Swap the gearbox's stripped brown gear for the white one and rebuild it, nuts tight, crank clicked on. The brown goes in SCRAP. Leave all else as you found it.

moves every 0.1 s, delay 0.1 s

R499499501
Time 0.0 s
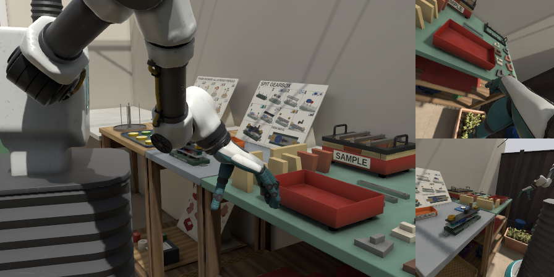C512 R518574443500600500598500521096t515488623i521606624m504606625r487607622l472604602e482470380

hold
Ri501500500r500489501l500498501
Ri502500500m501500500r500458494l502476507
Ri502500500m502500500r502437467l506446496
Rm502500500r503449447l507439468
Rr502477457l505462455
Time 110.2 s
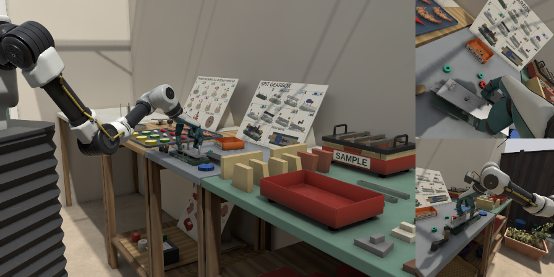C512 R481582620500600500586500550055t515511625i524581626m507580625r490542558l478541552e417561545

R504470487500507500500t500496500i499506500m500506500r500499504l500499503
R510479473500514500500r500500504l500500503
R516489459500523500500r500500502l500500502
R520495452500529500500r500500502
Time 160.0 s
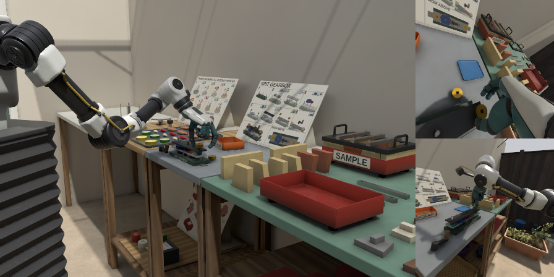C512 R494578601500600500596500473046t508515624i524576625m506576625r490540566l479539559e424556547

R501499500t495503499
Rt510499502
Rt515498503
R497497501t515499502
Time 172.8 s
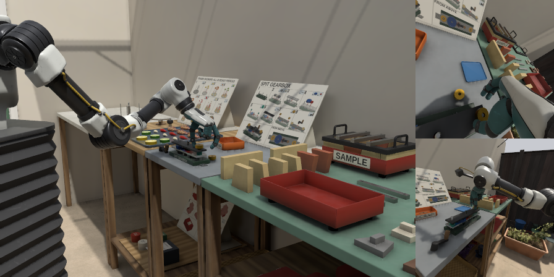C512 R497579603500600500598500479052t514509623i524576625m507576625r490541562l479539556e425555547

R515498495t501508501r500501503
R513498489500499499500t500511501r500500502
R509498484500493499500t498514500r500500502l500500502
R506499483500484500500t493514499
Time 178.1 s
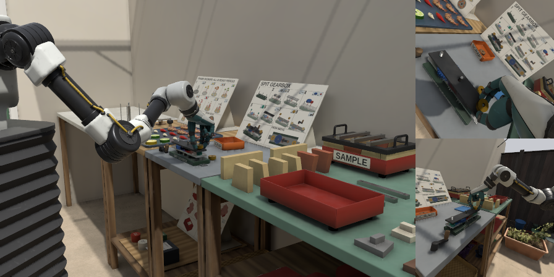C512 R491579602500600500563500577024t515528624i524567625m506566625r490540565l479539559e437557517

R499498500500539500500t504526490i498487496r500500497l501500497
R500498500500552500500t506527490i498486496m500486495r500500497
R500498500500560500500l501501498
R499498500499560500500r500500497l500500498
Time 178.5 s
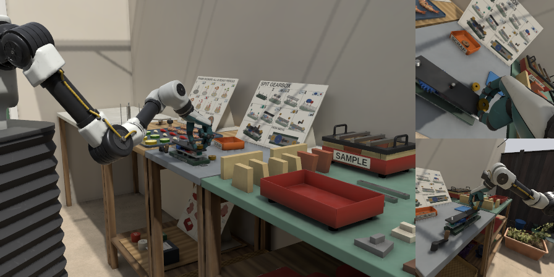C512 R491579602499600501590500544021t512530623i524565624m506565624r490540561l479539556e429561528

R499498500499551500500
R499498499499538499500t511528489i497489496m499485493r500501497l500500498
R499498497499522499500
R498498496499510500500t513528489i498491497m498483493l500501498
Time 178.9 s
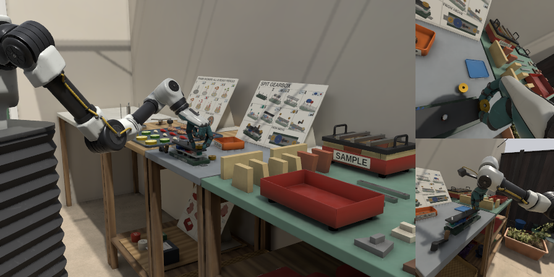C512 R491579603500600501599501484020t509530623i524562624m507567625r490540559l479539554e422558546

hold
Rm498482493r499501499l500501499
hold
Rt506514496i499495499m499491497
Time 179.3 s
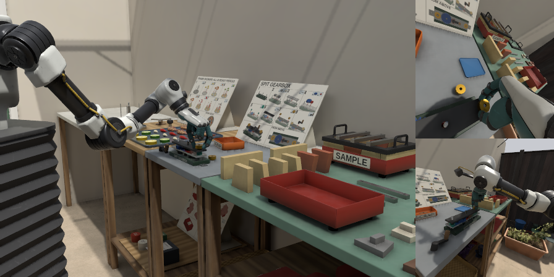C512 R491579603500600501596500471020t511530623i524562624m507567625r490541557l479540552e421557548

R499497496t499500500i500499500m499500500r501499501
Rt499498500i500502500m500502500
R499496496t499496500i499504500m500504500
R499492498500494500500t501492500i499508500m500508500r500500502l500499502
R499485499500484500500t503491500i499508500m500504500r499499502l501497503
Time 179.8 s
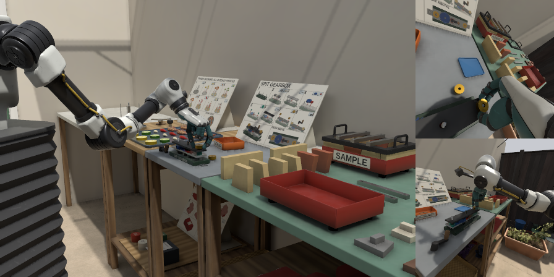C512 R491578602500600500595500470026t511527624i525566625m507570625r491540557l478541551e422557548

R502480503500469500500t504494501i499507500m499501500r499500504l500499505
R507477509500454500500t503498501i500503500r500500504
R512481514500443500500r500499503l500500502
R516489519500437500500i500499500r500500502l500500502
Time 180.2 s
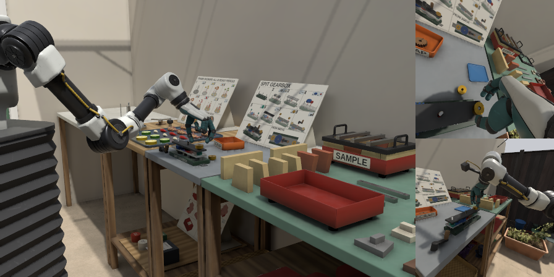C512 R492573603500600500600500504040t514519624i524574625m506574625r490540561l478539556e425558542

R516500519501437500500r500500502
R515507518501440500500r500500502
R513512516502444500500r500500502l501500502
R510515513502448500500
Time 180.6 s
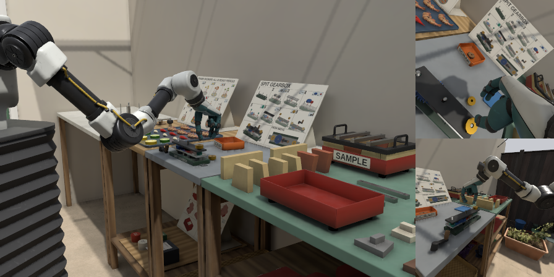C512 R498572610500600498567501575039t515520625i524573625m506573625r490540564l478539558e438552532

R507518509502452500500r500501501
R505520506501456500500
R503521504501460500500
R500517503501470500500
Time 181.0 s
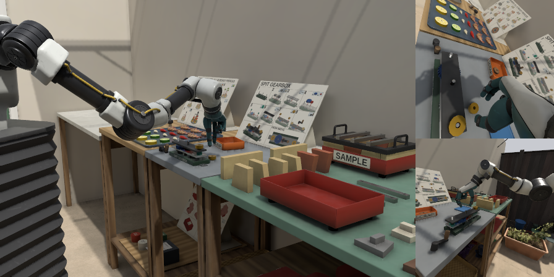C512 R502579614500600499508501600039t515520625i524573625m506573625r490540566l479539559e446543536

R498509501501483500500
hold
hold
hold
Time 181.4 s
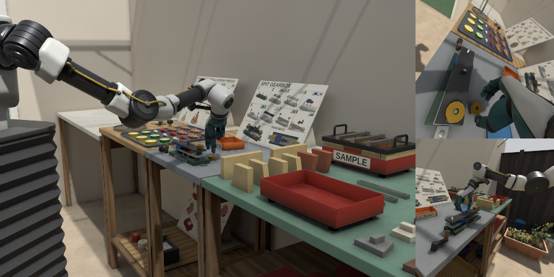C512 R502584615500600500481500598039t515520625i524573625m506573625r490540566l479539559e447537542

hold
hold
R499503500
R499509501
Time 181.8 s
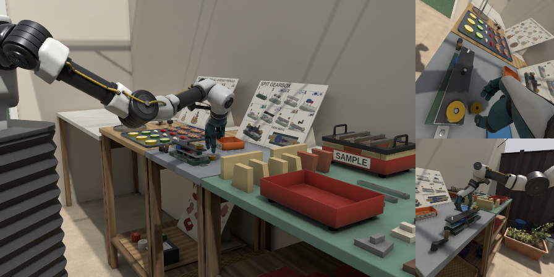C512 R503584615500600500482500598039t515520625i524573625m506573625r490540566l479539559e447538542

R499517500
R498521500t500506500i500496501m500495500
R498516499
R498508500t500506500i500495500m500495500
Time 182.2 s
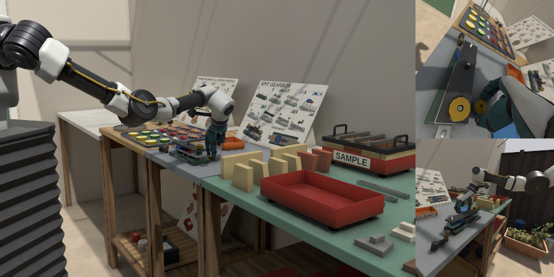C512 R503591615499600500482500598034t515522625i524572626m506571625r490540566l479539559e447537544

Rt500505500i500493500m500495500
Rt500505500i500493500m500495500
Rt500499500i500494500m500495500
Rt500504499i500497499m500498499
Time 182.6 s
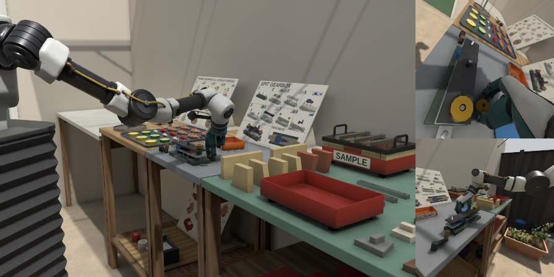C512 R503593615500600500482500598024t515527625i524565626m506566626r490540566l479539559e446537545

Rt501511497i499496498m500496498r500500499l500500499
Rt502519495i499494498m500495497r500500497l500500497
Rt502520494i499492497m500493497
Rm500492497r500500497l501500497
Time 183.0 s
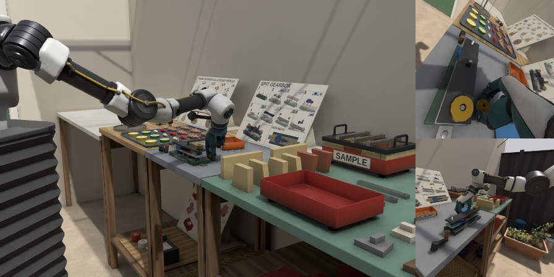C512 R503593615500600500482500598022t515528624i524564625m506565625r490540564l479539558e446537545

Rt501517495i498491497m500491497r500500497l501501498
R498496499l501501498
Rr500500497l500500498
hold
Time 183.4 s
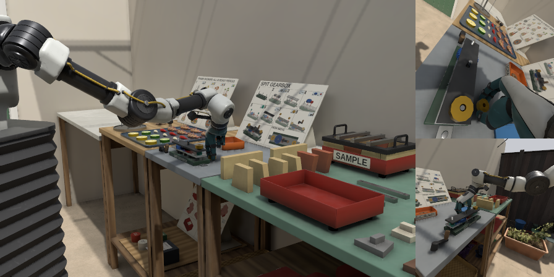C512 R503593615500600500482500598021t515529624i524564625m507565625r491540561l479540555e446537545

Rr499500497l500500498
hold
hold
R498488499t502517495i499491498r500501499l500501499
R496478500500502500500
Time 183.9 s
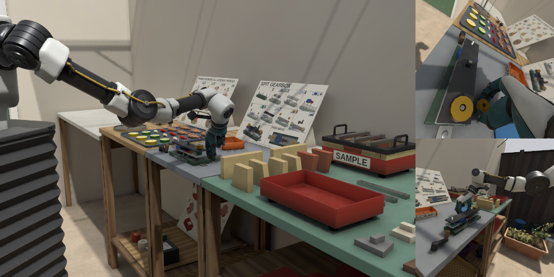C512 R503592615500600500482500598021t515529624i524564625m507565625r490540558l479540552e446537545

R490463504500506500500
R481456510500510500500r500501499l500501499
R469456519500514500500
R460465526500516500500
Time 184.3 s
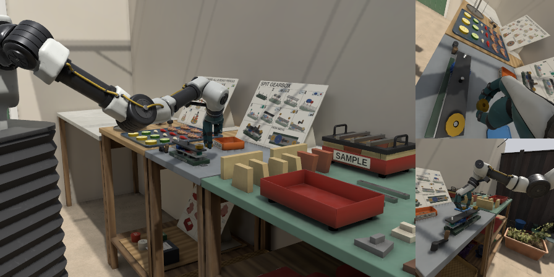C512 R499579618500600500490500600021t515529624i524564626m507565625r490541557l478541551e446540541

R453475531500517500500r500502499
R451482533500518500500
R452490532500516500500
R455496529500514500500
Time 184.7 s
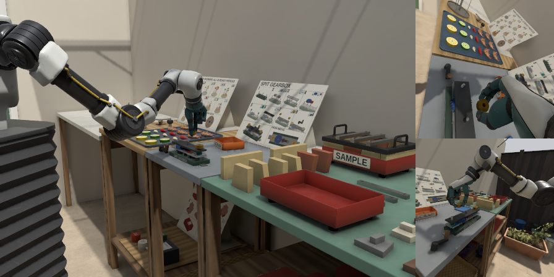C512 R482571629500600500513500599021t515529624i524564626m507565625r490543556l478542551e436548545

R464502523500510500500
R475505516500507500500
R487504508
hold
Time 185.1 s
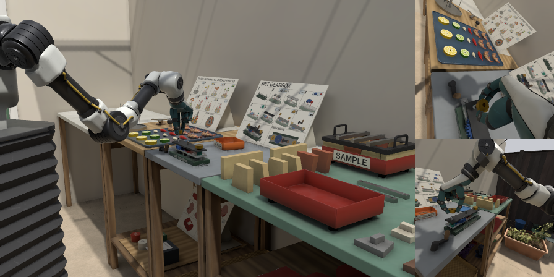C512 R470572637500600500525500597021t515529624i524564626m507565625r490543556l478542551e423553553

hold
hold
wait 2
R499499500
hold
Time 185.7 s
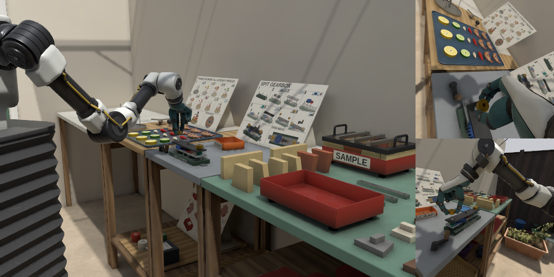C512 R469573638500600500526500597021t515529624i524564626m507565625r490543556l478542551e421553554

hold
hold
R499501499
R499504499
R499507499
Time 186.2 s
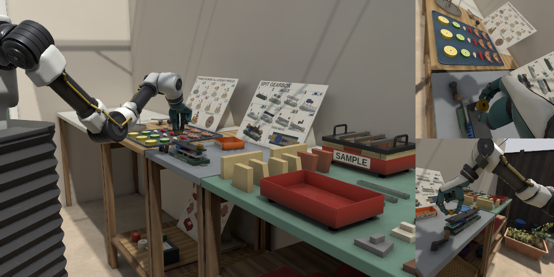C512 R469573638500600500525500597021t515529624i524564626m507565625r490543556l478542551e421553554

R499507499
R498505499
hold
hold
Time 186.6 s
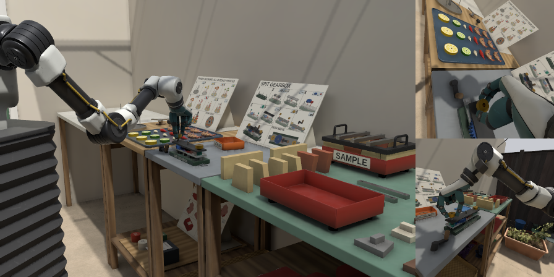C512 R469576638500600500525500597021t515529624i524564626m507565625r490543556l478542551e421554553

hold
R499501500
R499504500500502500500
R499503500500511500500
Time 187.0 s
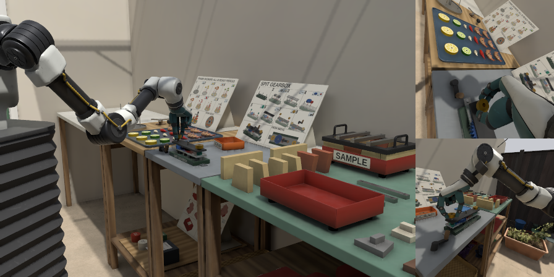C512 R469577638500600500526500597021t515529624i524564626m507565625r490543556l478542551e421554553

R499500500500523500500
R499498500500539500500
R499498500500552500500
R499498500500559499500
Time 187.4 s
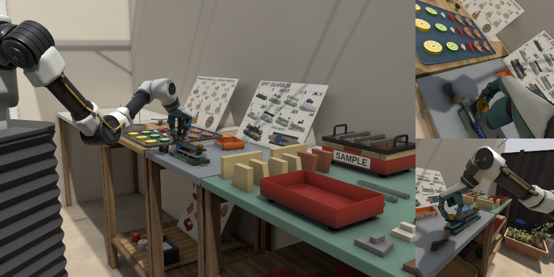C512 R469578638499600500557501582021t515529624i524564626m507565625r490543556l478542551e416556555

R499497500499560499500
R499497500499560499500
R499497500500559500500t502513496i499494498m499493497
R499497499500550499500t501504499i499498499m500498499
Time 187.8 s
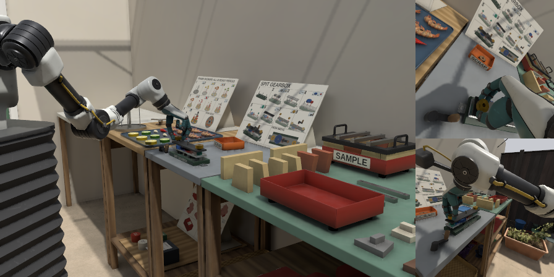C512 R469578638499600500598501519021t515528624i524564626m507565625r490543556l478542551e406552565

R500497499500538499500t500499500i500501500m500501500
R506496497499522500500t500497500i500503500m500503500
R512496497t500496500i500505500m500505500
R516497501t501490500i500513500m500510500r500498504l500498504
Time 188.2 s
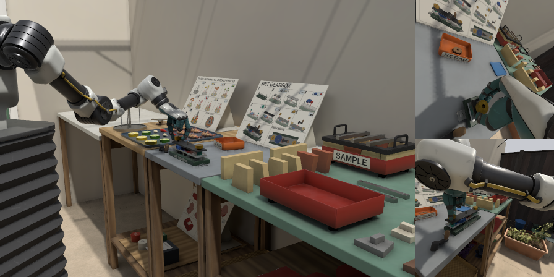C512 R470578638500600500597500476026t514525625i524565625m507567625r490543556l478542551e406542574

R517497506t501494499i500510500m500508500l500499503
R519498505t503498499r500498507l501498506
R518498499t503504499i499501500r500500504l500500503
R515498489t502508500r500500504l500500503
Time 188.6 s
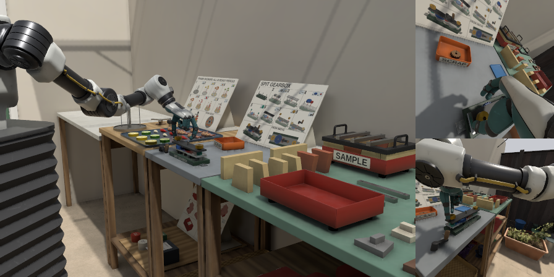C512 R476578639500600500597500474053t514508624i524576625m507576625r490541560l478540555e410536577

R509498482t500511500l500500502
R500499477t496513500r500500502
R491499478t491512499r500500502
R485500484t484512499l501500501
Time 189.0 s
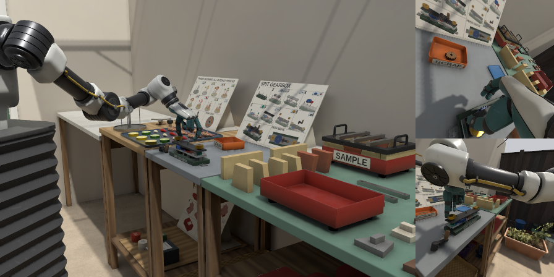C512 R480577636500600501596500474051t529511624i523576626m507576625r490541564l478540558e412539574

R481500493t480510500r500499501
R482500502t473506500
R486500506t470501500l500499501
R490500505t468495500
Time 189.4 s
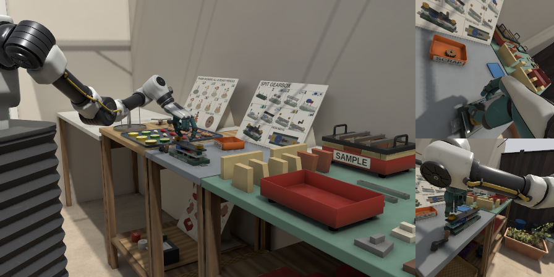C512 R475577636501600501596500472033t533528622i523576626m507576625r490540566l479540559e409542573

Rt470491500
Rt471489499
Rt472495497
hold
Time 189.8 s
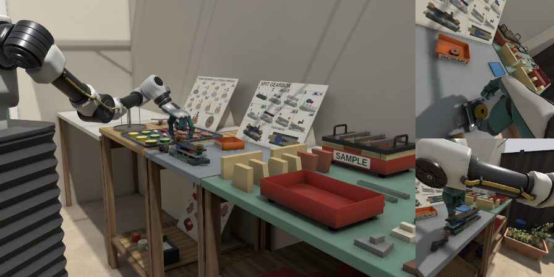C512 R472577637500600500596500473046t504516623i523576626m507576625r490540566l479539560e408540574

R502500501t505500501
R504500507t516500503
R508499510t517501503
R512498508t515503502
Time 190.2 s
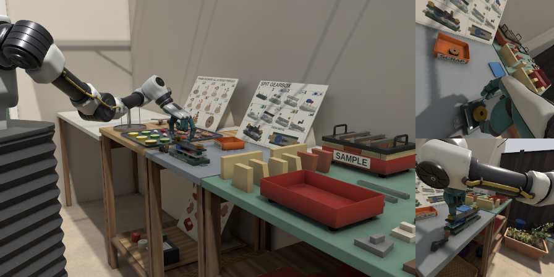C512 R474578637500600500597500474047t501515622i523576626m507576625r490540566l479539560e409539575

R517498502t515508501
R517498493t510512500
R513498485t505513500
R505498481t500511499
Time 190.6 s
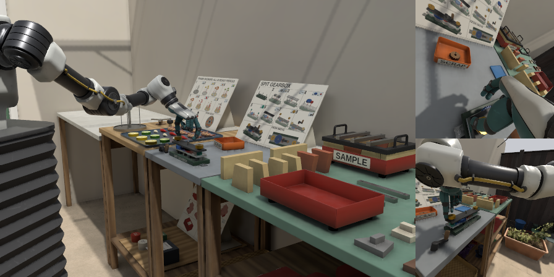C512 R479578639500600500597500474047t522514625i523576626m507576625r490540566l479539560e412535577

R497499480t496508499
R488499483t493503499
R482499490t491499500
R480500499t491495501
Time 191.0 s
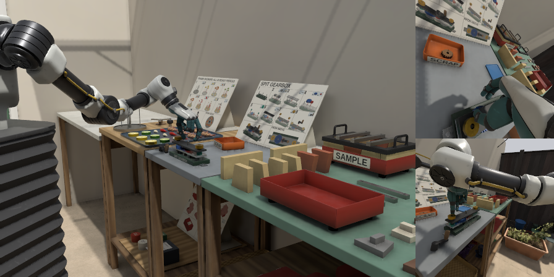C512 R479578632500600500597500474034t521528623i523576626m507576625r490540566l479539560e412541572

R481500507t493490502
R485501513t496487502
R491500518t501484502
R499500519t506485502
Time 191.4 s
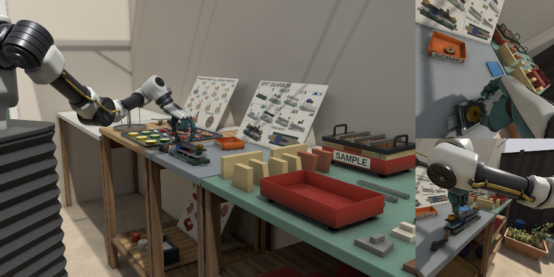C512 R474578633500600500597500474034t508527623i523576626m507576625r490540566l479539560e409543572

R507499516t511490502
R514498509t512498501
R516498500t509503500
R514498492t505505500
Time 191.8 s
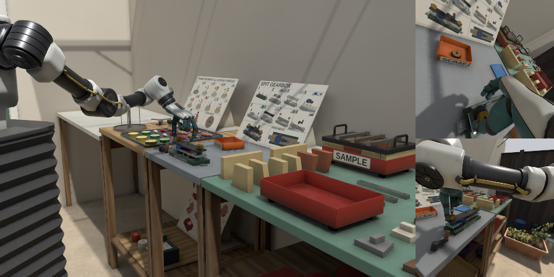C512 R477578640500600500597500475053t516508625i523576626m507576625r490540566l479539560e410536577

R510498486t501507500
R504498482t498508500
R497498480t494509499
R489499482t489507499
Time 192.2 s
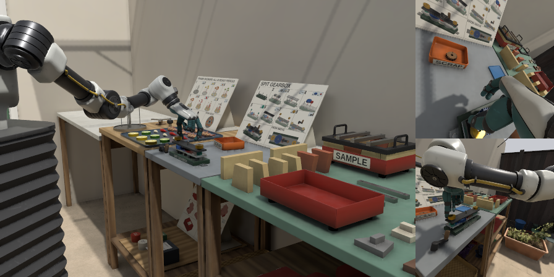C512 R480578637500600501597500474049t527513625i523576626m507576625r490540566l479539560e413537575

R482500488t486502500
R478501498t487496501
R479501507t490491501
R484501514t494488501
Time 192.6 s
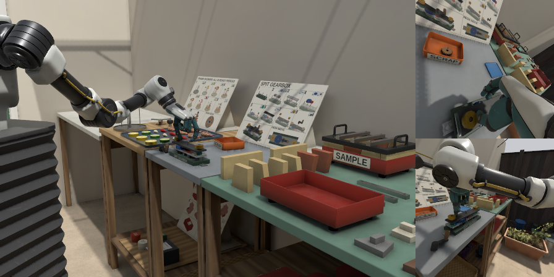C512 R477578632500600500596500474034t515528623i523576626m507576625r490540566l479539560e410543571

R491501518t499487501
R500499518t504490501
R507498515t508494501
R513498508t510499501
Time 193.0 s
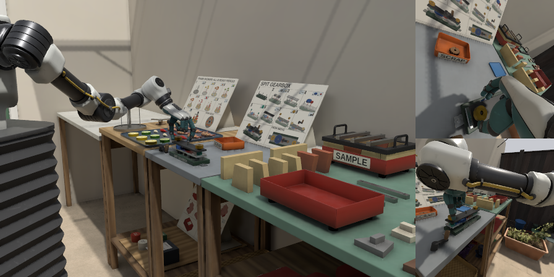C512 R474579638500600499597500475050t506511623i523576626m507576625r490540566l479539560e409540575

R516498501t510504501
R515498493t508509501
R513498487500498499500t505512500
R508498484500492499500t500514500
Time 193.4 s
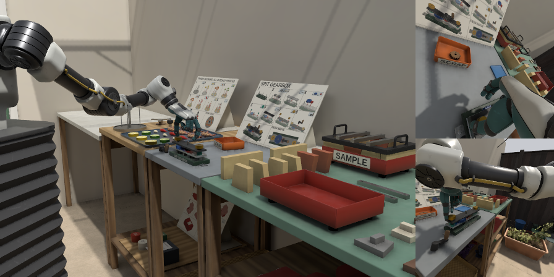C512 R479579639499600500597501475055t518506625i523576626m507576625r490540566l479539560e412535577

R504499484500481500500t495513499
R503499489500463500500t492509499
R499500495500446500500t490503500
R490498503500436499500t495498500
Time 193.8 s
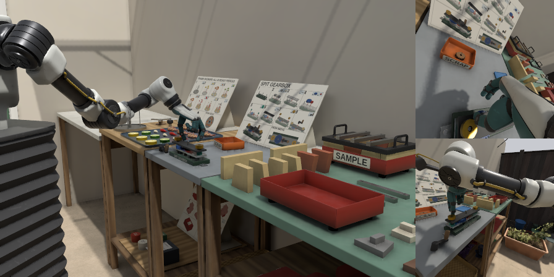C512 R482579634499600500600501505039t518523624i523576626m507576625r490540566l479539560e413544569

R480498506500433499500t497495501
R473498507500434499500t500495500
R471498506501438500500t500501500i500499500m500499500
R474497505501450500500t501507499i500497499m500497499r500500499l500501499
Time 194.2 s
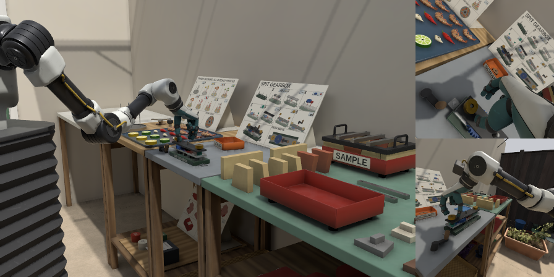C512 R475579636500600499562501578043t515519624i523576626m507576625r490540566l479539560e416554556

R481498504501466500500t500501500i500499500m500499500r499500500
R489498503501482501500t500506499i500496499m500496499r500500499
Rt500497500i500499500m500499500r500500501
R498498500500498501500l500499501
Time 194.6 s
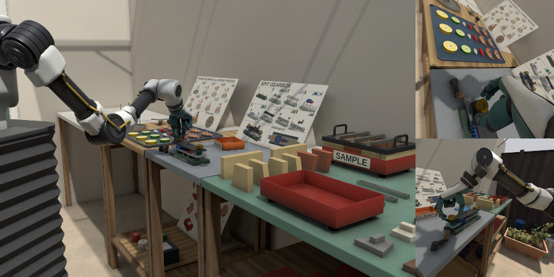C512 R469579638500600500526500596034t515524624i523573625m507573625r490540565l478540559e420555553

Rt500496501m500501501
hold
Rt500501500i500499500m500498500
Rt500512500i500489500m500488500
R499497499m500488500
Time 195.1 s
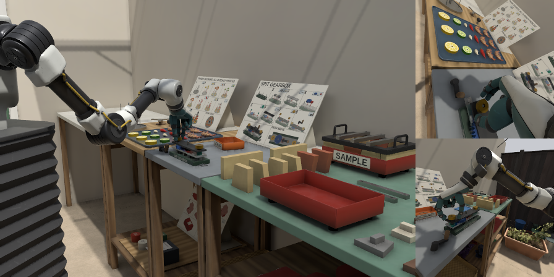C512 R469579638500600500525500597038t515520624i523573625m507574625r490540566l478539560e421554553

Rt500502500i500498500m500499500
R499498499500501500500t501508497i500500499m499498498r500500498l501501499
R499499500500508500500t502520493i499494497m499492495r500500497l501500497
R498499500500519500500t503530489i498487496m499486494l501500497
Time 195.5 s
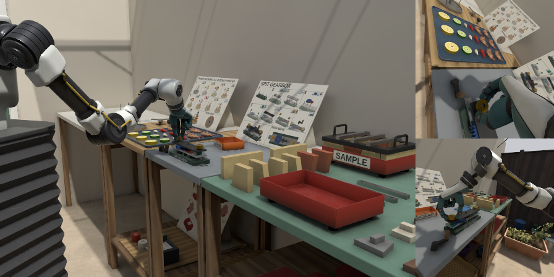C512 R469579638500600500526500597025t515527624i524567625m506567625r490540566l478539560e421554553

R498498500500535499500t502527490r500500497l501500497
R499498500500550499500t502528489i498487496m500486495r500500497l501501497
R499498500500559500500r500500497
R499498500500562500500r500500497l500500498
